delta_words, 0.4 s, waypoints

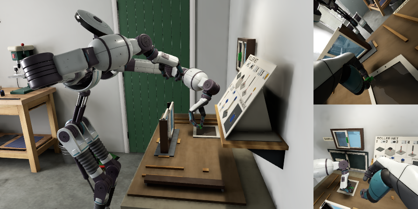R 70 217 1240, 13 84 52, 98 -2 -21, 28, tips 21 34 153, 30 82 154, 5 83 154. L 247 569 1425, 13 94 -30, 99 -14 -1, 2, tips 22 -45 152, 28 -69 154, 5 -66 154. Base. Camera 653, -1 28 96, 100 4 0

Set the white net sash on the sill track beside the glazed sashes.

R right 0 open 1t499500500i500500500m500500500 L left 9 down 15 away 44 tipaway 7 cw 9 tipleft 8 close 2t501476491i500515494m501511494 B500500500
